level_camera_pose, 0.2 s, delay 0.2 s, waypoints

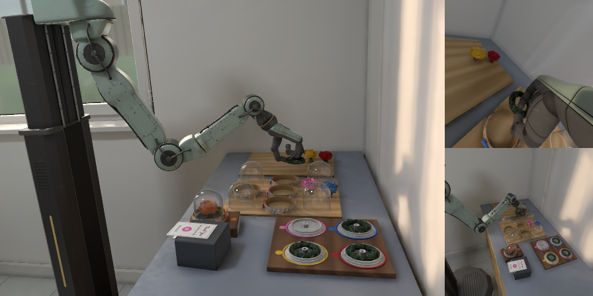R 212 458 1380, 0 100 1, 100 0 5, 2, tips 22 40 129, 24 69 131, 8 54 78, -13 50 69. Base. Camera 550, -2 27 96, 100 8 0
R553615595500600501600500505002t500500500i500500500m500500500r500500500 B500500500

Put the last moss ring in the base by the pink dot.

R550612570500600500600500492000t501503499i501496498r500499501
